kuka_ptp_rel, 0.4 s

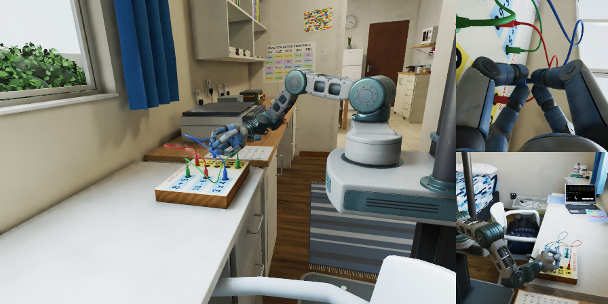R joints 94 -67 73 75 -82 4 -13, 566 -59 871, 46 87 -16, 68 -23 70, 13, tips 0 -19 157, 11 0 154, 0 13 154, -18 0 157. Torso joints 530. Base. Camera 199 800 1140, 33 -90 -30, -94 -33 -5

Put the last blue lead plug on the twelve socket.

PTP_REL {A1 -0.14, A2 0.13, A3 0.20, A4 -0.11, A5 0.02, A6 -0.01, A7 -0.08}
GRIP(0.0)
